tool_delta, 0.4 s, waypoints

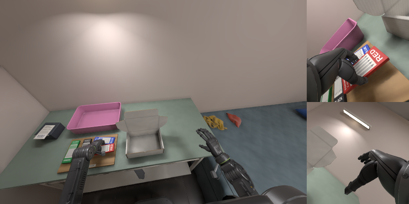R 262 550 284, -37 53 76, -23 -85 47, 81, tips 13 -10 103, 18 89 104, 3 90 105, -11 90 102, -24 88 86. L -341 697 287, -1 100 0, 16 0 -99, 49, tips 14 -7 105, 18 -69 105, 3 -69 105, -11 -68 102, -23 -65 91. Base. Head -9 43. Camera 757, 0 68 73, 100 0 0

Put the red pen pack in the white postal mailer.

R500500500t500500500i500500500m500500500r500500500l500500500 L586501442500500500485t500487499i500508499m500504499r500502500l500500500 B500500500
